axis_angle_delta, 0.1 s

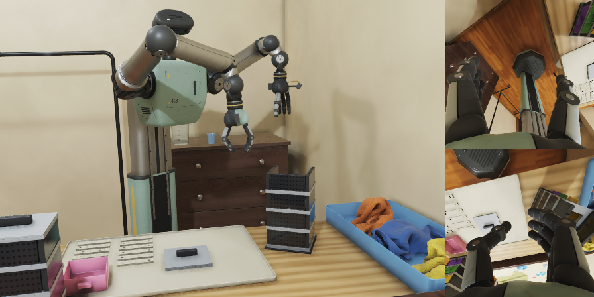R 462 -34 346, 5 4 -100, 70 71 6, 29, tips 0 -24 144, 23 23 146, 0 23 146, -23 22 147. L 383 357 444, 0 0 -100, 34 -94 0, 126, tips 0 76 145, 23 -74 147, 0 -74 147, -23 -74 147. Base. Camera 1440 -1197 607, -66 73 -17, 74 67 -3

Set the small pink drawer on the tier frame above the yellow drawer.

right position: -0.5 -4.6 0.7; rotation: -0.01 0.01 -1.00 6.0; gripper: 2.9; thumb: 0.0 0.0 0.0; index: 0.0 0.0 0.0; middle: 0.0 0.0 0.0; ring: 0.0 0.0 0.0
left position: 0.0 0.0 0.0; rotation: -0.54 0.84 0.08 0.1
base: 0.0 0.0 0.0
